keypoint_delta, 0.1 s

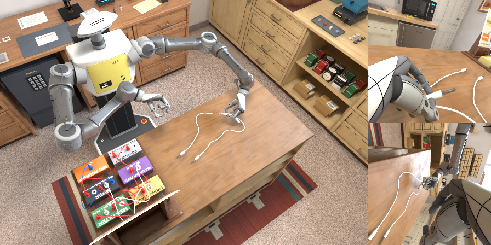R -82 1087 776, 56 56 -61, 74 0 67, 12, tips 16 31 122, 18 71 123, 7 47 80, -11 43 71. L 271 1230 879, -73 62 -28, -36 0 93, 0, tips 18 -39 122, 20 -62 124, 7 -48 68, -12 -37 76. Base. Camera 1288, 1 83 55, 100 -2 0

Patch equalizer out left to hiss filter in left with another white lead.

R500500500503500503497500497t500500500i500500500m500500500r500500500 L482518517513515500510515509t501492497i501508496m500500500r500500500 B500500500
